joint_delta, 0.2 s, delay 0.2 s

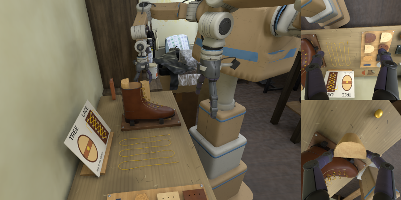R joints 96 48 -120 112 -65 -5 -44, 337 -331 176, 0 1 -100, -97 -26 0, 68, tips 0 -44 146, 0 40 146. L joints 111 31 -98 120 -84 17 68, 332 209 335, 0 0 -100, 35 94 0, 126, tips 0 75 146, 0 -74 147. Torso joints 667. Base. Camera 689 585 642, -34 -79 -51, -91 42 -5

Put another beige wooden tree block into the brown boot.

R699500511573403657882485t500529494i500458487 L499500499500501498500500 T501 B500500500
